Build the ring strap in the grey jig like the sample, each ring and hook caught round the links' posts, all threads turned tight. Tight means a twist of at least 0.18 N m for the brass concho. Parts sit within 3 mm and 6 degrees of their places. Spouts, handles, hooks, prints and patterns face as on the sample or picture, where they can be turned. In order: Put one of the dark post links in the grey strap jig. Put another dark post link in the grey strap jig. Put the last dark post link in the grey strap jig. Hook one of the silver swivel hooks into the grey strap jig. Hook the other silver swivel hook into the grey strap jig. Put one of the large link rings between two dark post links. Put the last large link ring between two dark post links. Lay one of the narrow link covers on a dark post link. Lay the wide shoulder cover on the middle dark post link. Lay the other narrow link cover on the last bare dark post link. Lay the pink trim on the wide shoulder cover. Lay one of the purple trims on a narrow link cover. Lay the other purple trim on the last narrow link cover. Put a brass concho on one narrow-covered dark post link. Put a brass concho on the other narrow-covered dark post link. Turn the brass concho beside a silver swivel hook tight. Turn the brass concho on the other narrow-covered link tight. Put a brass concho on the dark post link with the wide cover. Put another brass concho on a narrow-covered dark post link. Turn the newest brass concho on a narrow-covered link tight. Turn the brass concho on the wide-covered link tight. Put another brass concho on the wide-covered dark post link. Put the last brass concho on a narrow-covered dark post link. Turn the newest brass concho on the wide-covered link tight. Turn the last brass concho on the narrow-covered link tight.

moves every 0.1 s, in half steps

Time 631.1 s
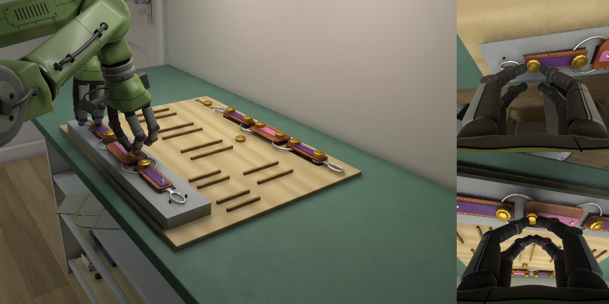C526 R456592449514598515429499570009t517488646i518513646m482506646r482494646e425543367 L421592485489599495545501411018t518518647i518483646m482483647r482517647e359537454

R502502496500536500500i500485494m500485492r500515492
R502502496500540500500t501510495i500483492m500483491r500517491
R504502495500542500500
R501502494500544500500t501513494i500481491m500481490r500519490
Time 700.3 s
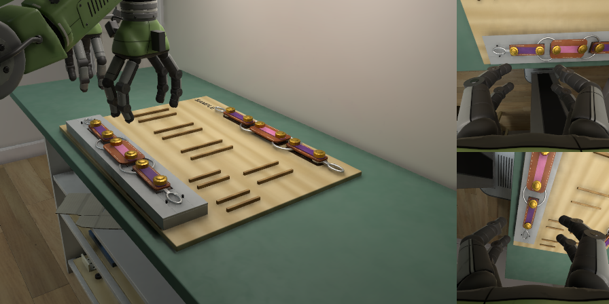C526 R464566433500600500565500576085t518450647i518551647m482551647r482450647e424530373 L426566472500600500553500415069t519543647i518457647m482458647r482543647e355526457

Re497494495
Re497494495
Re497494495
Re497494495
Re497494495
Re497494495
Re497494495
Re497494495
Re497494495
Re497494495
Re497494495
Re497494495
Re497494495
Re497494495
Re497494495
Re497494495
Re497494495
Re497494495
Re497494495
Re497494495
Re497494495
Re497494495
Re497494495
Re497494495
Re497494495
Re497494495
Re497494495
Re497494495
done
